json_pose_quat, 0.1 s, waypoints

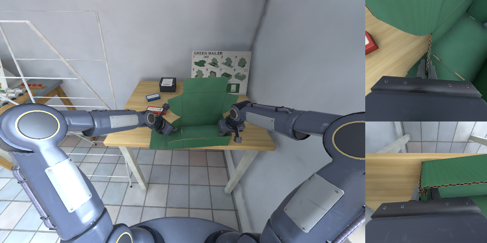R 525 -201 818, 30 3 -95, -10 100 0, 20. L 557 69 818, 48 -48 -73, -71 -70 -1, 4. Base. Camera 51 3 1347, 73 3 -68, 4 -100 0
{"right": {"position": [0.525, -0.201, 0.818], "rotation": [0.155, -0.049, 0.987, 0.006], "gripper": 0.020}, "left": {"position": [0.557, 0.069, 0.818], "rotation": [0.137, 0.858, -0.362, 0.339], "gripper": 0.004}, "base": [0.000, 0.000, 0.000]}

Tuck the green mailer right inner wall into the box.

{"right": {"position": [0.521, -0.207, 0.794], "rotation": [0.159, -0.044, 0.986, 0.004], "gripper": 0.016}, "left": {"position": [0.557, 0.077, 0.804], "rotation": [0.127, 0.865, -0.358, 0.326]}}
